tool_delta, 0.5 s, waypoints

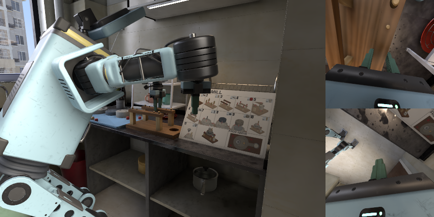R 132 161 772, 1 100 0, 99 -1 12, 0. L -31 241 1229, -1 100 1, 59 0 81, 35. Base. Camera 363, 0 19 98, 100 -1 0

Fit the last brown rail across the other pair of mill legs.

R501502501500500500501 L500500503501499500510 B500500500
